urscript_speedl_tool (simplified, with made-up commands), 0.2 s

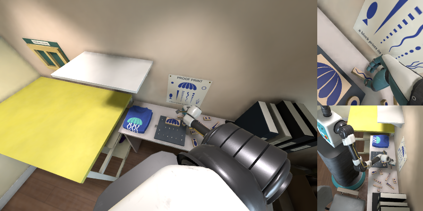R 220 763 495, 1 100 0, 2 0 100, 26, tips 15 26 124, 23 67 125, 7 68 125, -10 40 66, -22 39 59. Base. Head -34 52. Camera 806, 0 79 62, 100 0 0

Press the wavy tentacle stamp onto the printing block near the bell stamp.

speedl(in_tool([0.002, -0.003, 0.069, 0.00, 0.00, 0.00]), a=5)
rq_move(210)
set_thumb([-0.001, 0.032, 0.000])
set_index([0.000, -0.021, 0.000])
set_middle([0.000, -0.025, -0.001])
set_ring([0.000, 0.000, 0.000])
set_little([0.000, 0.000, 0.000])
set_base([0.000, 0.000, 0.00])
set_head([0.00, 0.00])
